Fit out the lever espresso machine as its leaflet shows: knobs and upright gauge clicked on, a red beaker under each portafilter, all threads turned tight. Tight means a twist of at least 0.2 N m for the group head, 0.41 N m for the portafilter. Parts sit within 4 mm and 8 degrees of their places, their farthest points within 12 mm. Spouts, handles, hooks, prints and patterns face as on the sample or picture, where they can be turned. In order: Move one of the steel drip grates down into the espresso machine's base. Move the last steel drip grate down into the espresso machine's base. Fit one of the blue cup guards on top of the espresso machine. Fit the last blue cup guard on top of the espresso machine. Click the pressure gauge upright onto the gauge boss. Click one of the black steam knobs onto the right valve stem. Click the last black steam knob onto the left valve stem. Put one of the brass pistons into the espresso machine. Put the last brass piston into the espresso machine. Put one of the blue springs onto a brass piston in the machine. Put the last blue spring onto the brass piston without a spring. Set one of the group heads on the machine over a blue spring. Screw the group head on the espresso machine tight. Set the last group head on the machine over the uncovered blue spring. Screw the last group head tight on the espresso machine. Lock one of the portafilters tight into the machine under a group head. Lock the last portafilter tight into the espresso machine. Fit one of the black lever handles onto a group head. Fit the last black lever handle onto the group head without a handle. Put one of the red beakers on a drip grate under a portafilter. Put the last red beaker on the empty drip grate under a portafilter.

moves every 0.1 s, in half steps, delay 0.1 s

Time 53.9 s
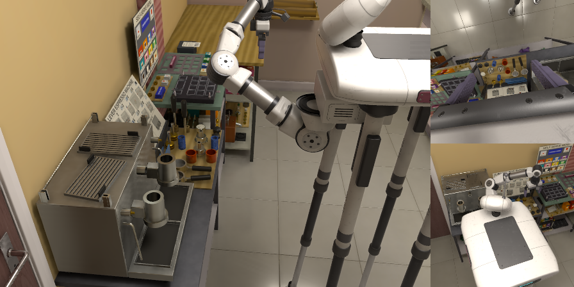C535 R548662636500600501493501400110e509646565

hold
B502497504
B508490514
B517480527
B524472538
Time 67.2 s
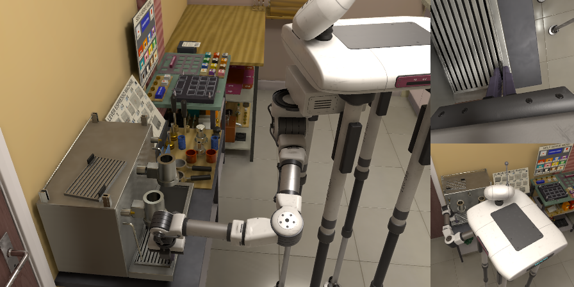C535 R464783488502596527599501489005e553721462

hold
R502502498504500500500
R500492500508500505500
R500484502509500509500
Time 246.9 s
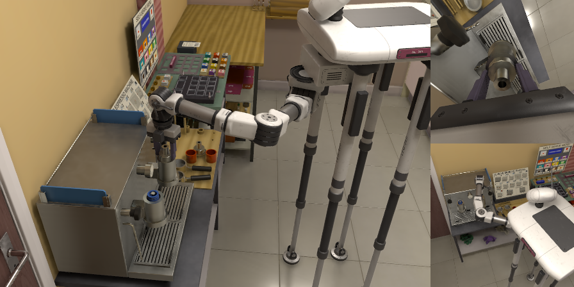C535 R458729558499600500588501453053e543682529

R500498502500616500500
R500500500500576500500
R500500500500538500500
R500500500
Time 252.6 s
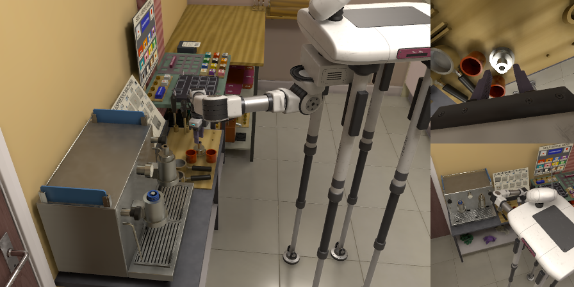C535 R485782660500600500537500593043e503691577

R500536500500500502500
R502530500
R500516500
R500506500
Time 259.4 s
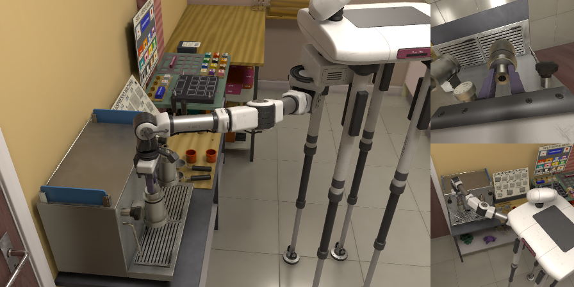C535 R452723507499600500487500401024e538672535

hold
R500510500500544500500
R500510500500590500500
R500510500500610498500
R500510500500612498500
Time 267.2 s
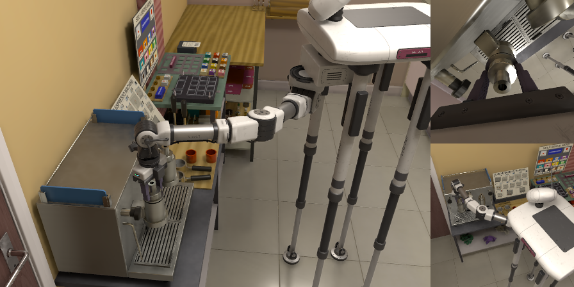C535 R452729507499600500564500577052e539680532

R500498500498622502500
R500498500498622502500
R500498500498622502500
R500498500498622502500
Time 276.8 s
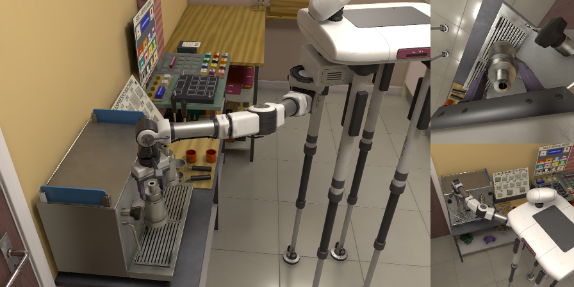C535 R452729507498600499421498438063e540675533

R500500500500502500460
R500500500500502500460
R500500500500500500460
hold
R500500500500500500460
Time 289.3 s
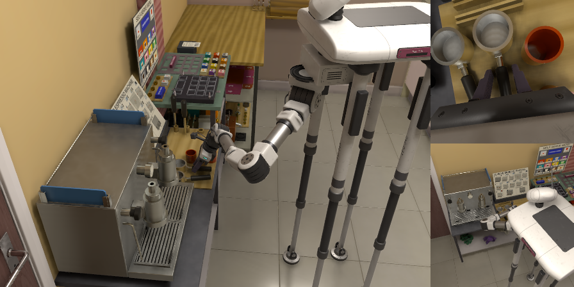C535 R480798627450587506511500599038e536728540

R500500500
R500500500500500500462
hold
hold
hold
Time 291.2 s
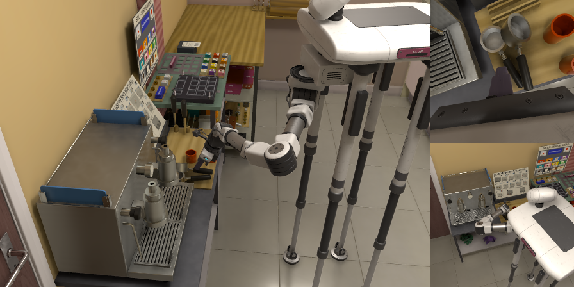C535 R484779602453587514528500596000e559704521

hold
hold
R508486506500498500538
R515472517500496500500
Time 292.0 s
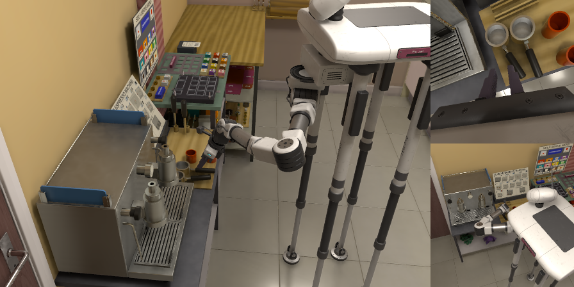C535 R488773604453587512525501597030e560701520

R493532586500480502500
R492542570500482502500e420558557
R491544542
R493538518500496502500
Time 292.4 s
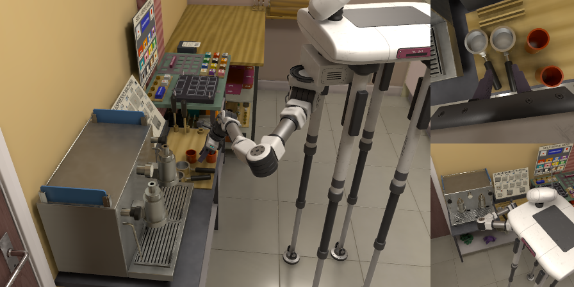C535 R487779622451587505511500599038e540715532

R496522504
hold
hold
hold
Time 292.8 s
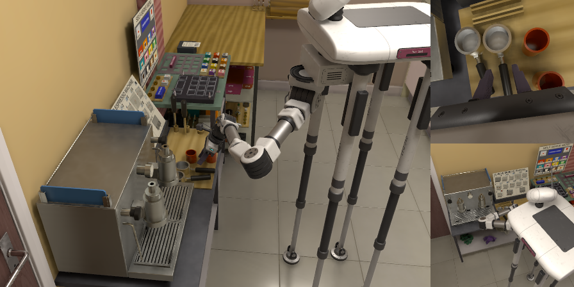C535 R486784624450586504509500600038e538719535

R494520500
R486540499500502498500
R488550499
R492548499
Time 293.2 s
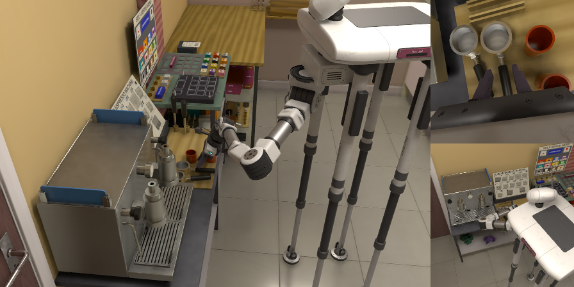C535 R484789624451587505510500600038e538721535

R498544500
R498536500
R500522500
hold
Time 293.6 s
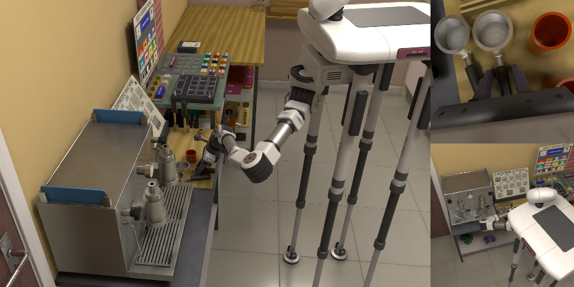C535 R483798624451587505510500600038e539726537

hold
R500500500500500500462
hold
hold
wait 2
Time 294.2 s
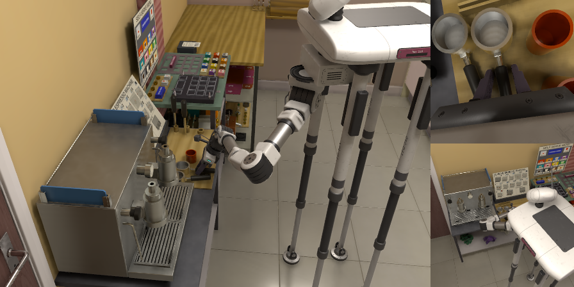C535 R484798624451587505510500600029e539726537

hold
hold
hold
R500476500500502500500
R500452498500506500500
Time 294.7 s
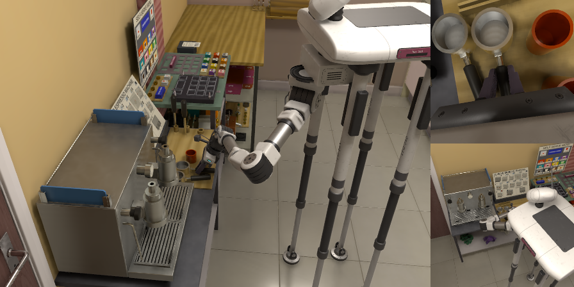C535 R484798624451587505510500600023e539726537

R501438488500514500500e506444476
R504438474498520498500
R505442446498526498500
R505450422500528498500
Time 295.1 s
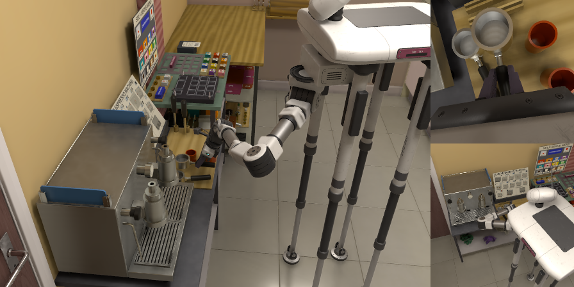C535 R484786620453588510521500598023e540716532

R506460402500524498500e590404446
R507470396500520500500
R507478392500516500500
R505482390500514500500e581418481
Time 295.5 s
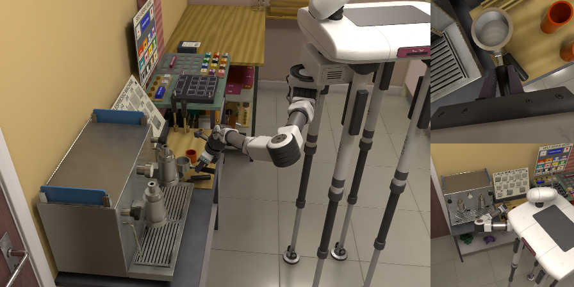C535 R485778600457588518538500592023e557696521

R505482390500514500500e567412494
R505484390500514500500e556418502
R505486390500512500500e546432507
R505490390500512500500e548458503
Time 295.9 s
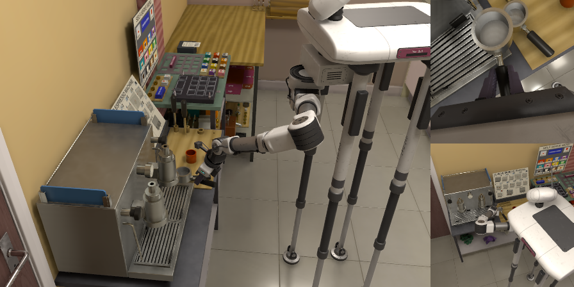C535 R486775576459588522547500588023e572679519

R505490392500512500500
R503488392500510502500
R503490392500510502500
R503492392500512502500
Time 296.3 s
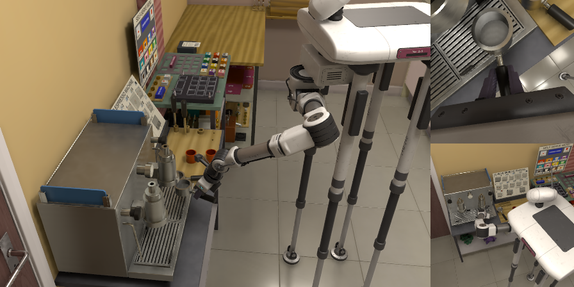C535 R486773553460588525554500584023e583675518

R501490392500512502500
R499490392500512500500
R499492392500510500500
R497492394502510502500
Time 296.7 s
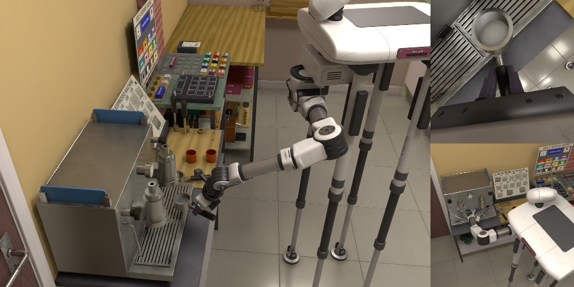C535 R486772530463588528561500579023e592685516

R493490391502512502500
R491490391500512502500
R485490393500512502500
R481488395500512502500
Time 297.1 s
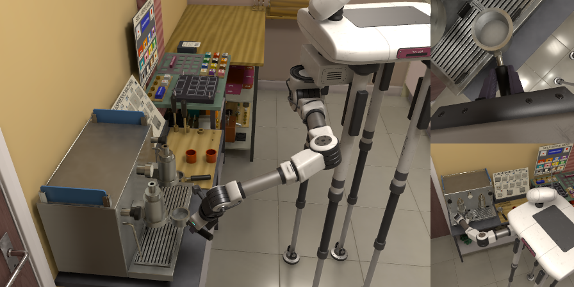C535 R484770506465588532567500574023e589694515

R470486402500514502500
R462484411500516502500
R456486437500514502500
R454488465500510502500
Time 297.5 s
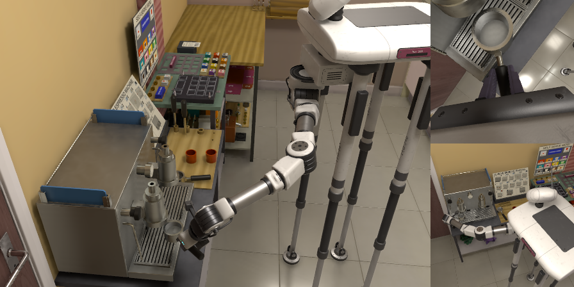C535 R477768486468587537575500566023e571700517

R460490493500506502500
R469492508500504502500
R483494509
R494496504
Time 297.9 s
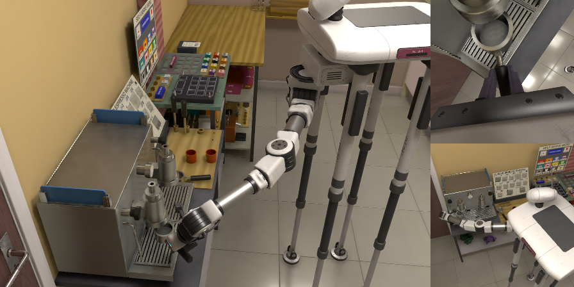C535 R470767485469587538578501562023e556703522

hold
hold
R491496511
R481494521
R476492527500502502500
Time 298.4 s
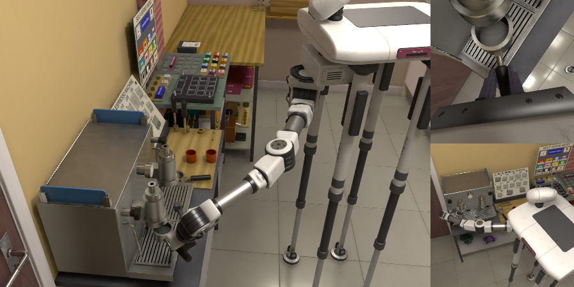C535 R469766486468587538578501562023e555702522

R476492527
R478492525500500502500
R483490521500500502500
R491486511
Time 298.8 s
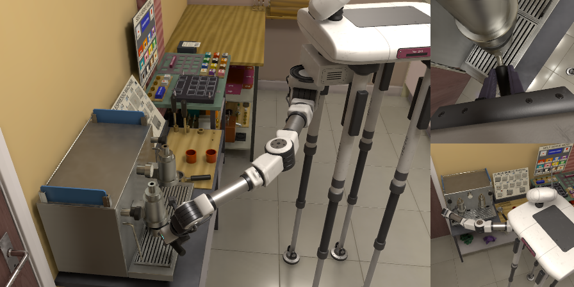C535 R464765492468587538579502562023e555701522

R498482504
R500480500
R500482500
R500488500
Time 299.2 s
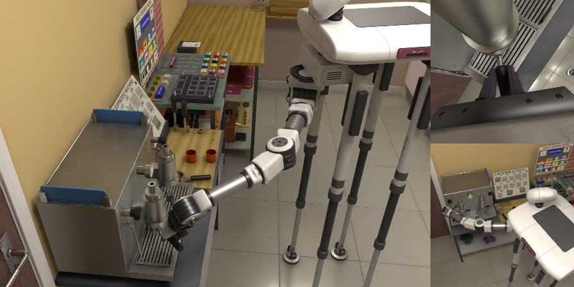C535 R462762493468587538579502562023e556700522

hold
hold
R508490506500484500500
R513490513500466500500
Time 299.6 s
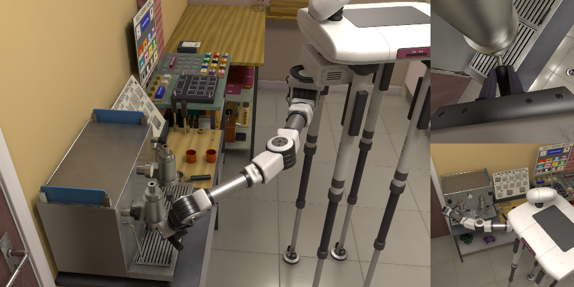C535 R463762493468587538578502562023e556700522

R519490519500454500500
R519490523500448502500e587454482
R516490525500446502500e575444489
R514492527498446502500e556440496
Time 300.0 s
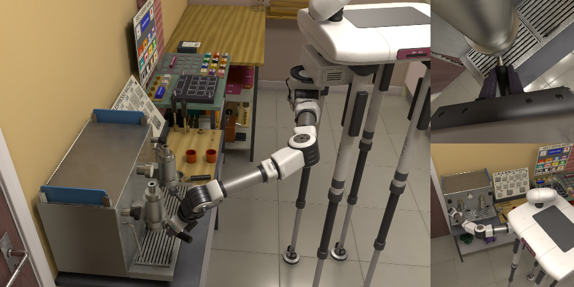C535 R467762498457587524552502585023e572693517

R508492525498454502500
R507492520500462502500
R503492516500470502500
R501492514500474502500
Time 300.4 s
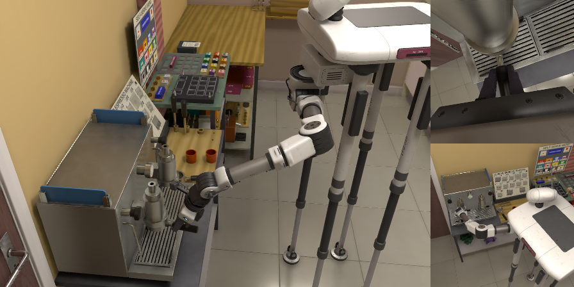C535 R469762503452587509523502597023e580682517

R501494512500478502500
R499494510500480502500
R500494506500488502500
hold
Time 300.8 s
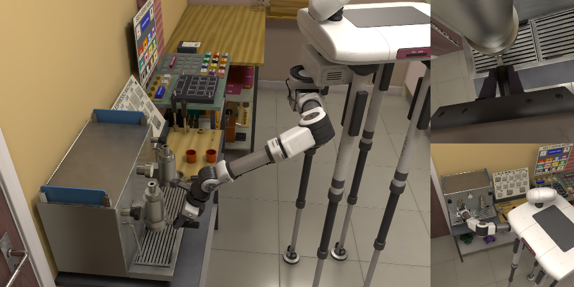C535 R469762505451587503511502599023e580675518

hold
R500496502500496500500
R500498500500500500513
hold
hold
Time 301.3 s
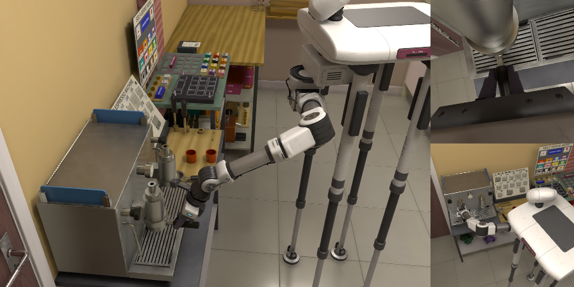C535 R469762505451587503511503599023e580675518

R502502500
R502502498
R500484500
R502464504
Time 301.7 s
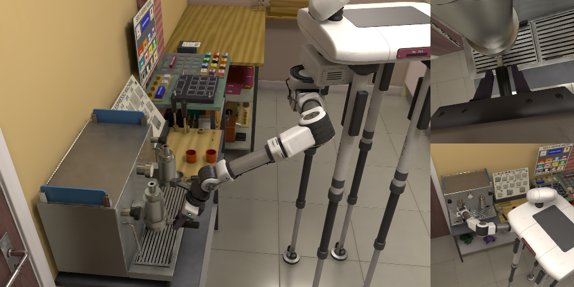C535 R469761505451587503510502599036e580674518

R503458516
R506464534500498500503
R510478565500496500500e516472507
R512488589500496500500e522490501
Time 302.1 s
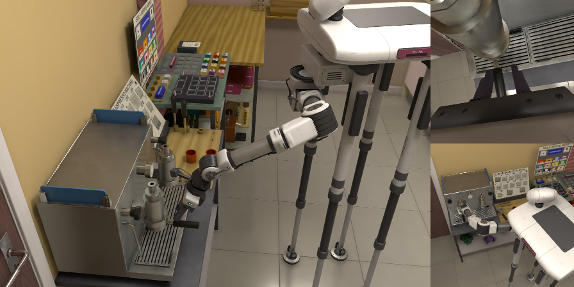C535 R470753510451587502509503600036e582668520

R513498605502494500500e520506497
R515506609502494500500e514516495
R515514611500494500500e505524492
R513518611500494500500e490524493
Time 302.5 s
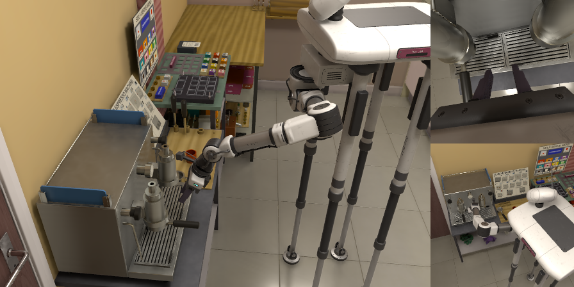C535 R474753533451587501506502600039e586668520

R511522609502494500500e476518496
R511526609502494500500e466516498
R511532607500494500500
R511536607500492500500
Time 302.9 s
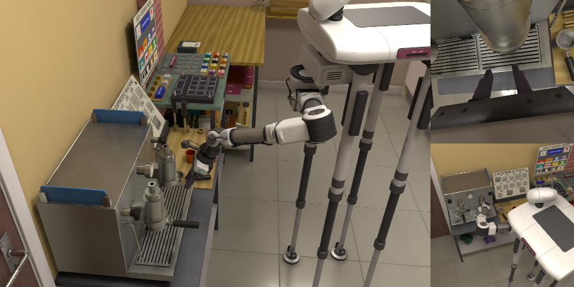C535 R476758556450587499502502600039e582672519

R509538607502492500500
R509538607502494500500
R509538607502494500500
R509540605500494500500
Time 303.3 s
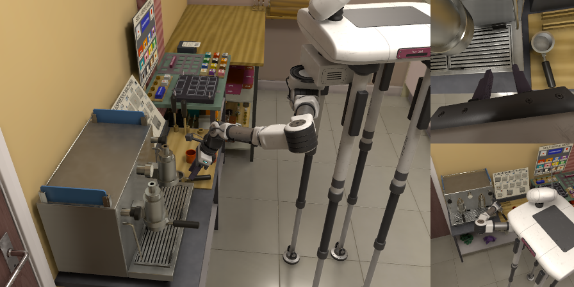C535 R479766579450587498497501600039e569682519

R509544605500494500500e406562528
R507546603502496502500e406562534
R506548591502496502500
R503546574500496500500
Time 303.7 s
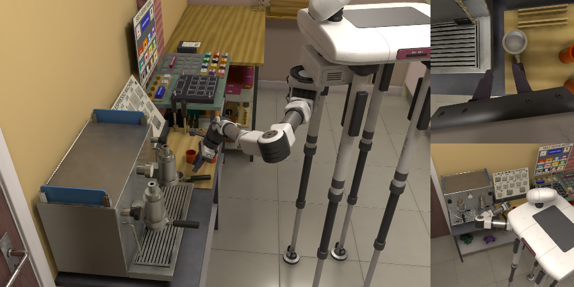C535 R481775601450587497493500600039e550695524

R501544546
R497536520
R498520506
hold
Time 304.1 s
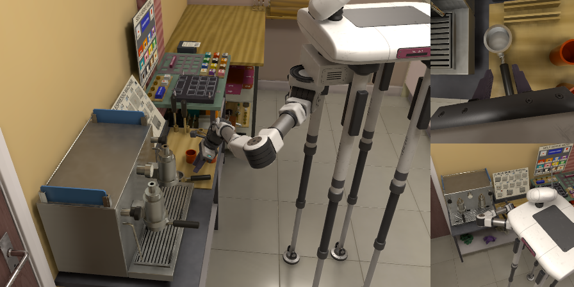C535 R481784609450587495491500600039e539705531

hold
hold
R492520497
R486540497
R488550499502498500500
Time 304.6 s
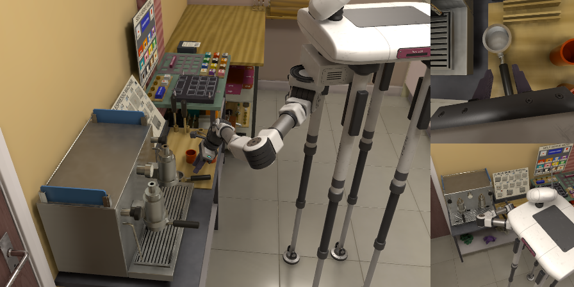C535 R481785609450587496492500600039e539707531

R492548499
R496544500500500502500e498524506
R500538500e496516506
R500520500e498510504
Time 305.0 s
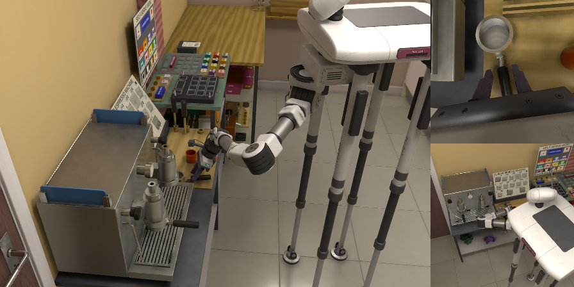C535 R479796609450587496491500600039e539713533

R500506500
hold
R500500500500500500461
hold
hold
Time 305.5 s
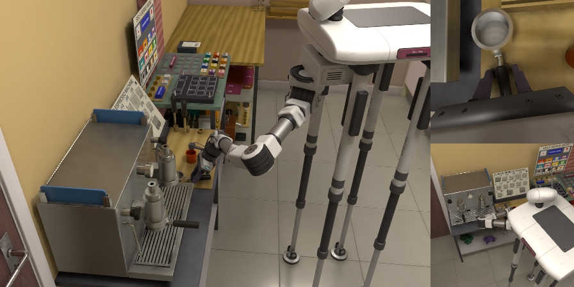C535 R479798609450586496491500600039e538715533

hold
hold
hold
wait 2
R502478498500502498500
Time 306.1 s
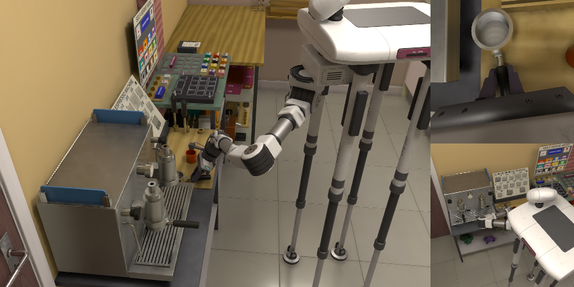C535 R479798609450586496491500600023e538715533

R504454494500506498500
R509430479500520498500
R519422459498534496500
R524426433498542496500
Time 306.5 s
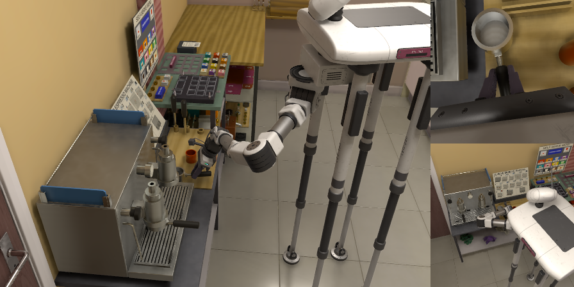C535 R480790608451587499498500600023e541707530

R525438415500544496500e592364466
R524454401500542496500e591360482
R523466395500538498500e589384494
R519476393500534500500e589428494
